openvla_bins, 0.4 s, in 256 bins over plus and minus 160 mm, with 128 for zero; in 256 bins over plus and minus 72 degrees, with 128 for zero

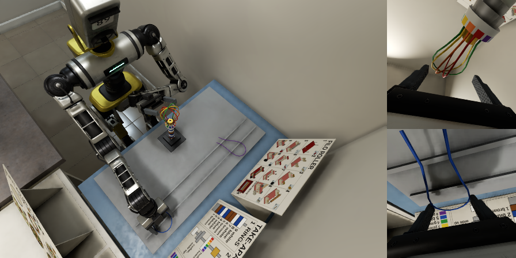R -127 398 827, 32 71 63, 70 -62 35, 82. L -118 -93 816, 78 22 -59, 60 -53 60, 100. Base. Camera 984, 6 -44 -90

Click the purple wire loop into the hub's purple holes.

137 64 78 109 146 115 166 150 90 155 118 121 134 225 128 128 128
